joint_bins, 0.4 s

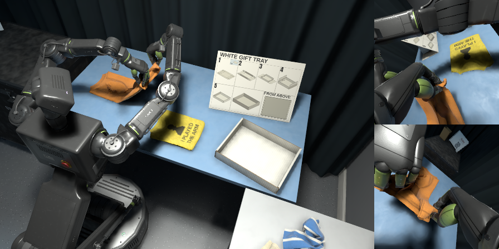R joints 101 20 -66 41 110 -101 -59, 576 -139 982, -1 -1 -100, -2 100 -1, 0, tips 17 35 124, 22 50 125, 4 45 125, -12 47 121, -27 49 109. L joints 114 8 -84 85 -77 66 -163, 423 -138 982, 0 1 -100, -42 91 1, 0, tips 16 -40 125, 22 -52 126, 9 -52 126, -13 -48 121, -27 -49 109. Torso joints 227. Base. Camera -430 -689 1892, 59 22 -78, 36 -93 1

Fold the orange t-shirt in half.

135 109 129 115 126 129 135 0 128 128 128 128 128 128 128 128 128 128 128 128 128 128 128 134 150 130 143 135 133 127 0 128 128 128 128 128 128 128 128 128 128 128 128 128 128 128 129 128 128 128
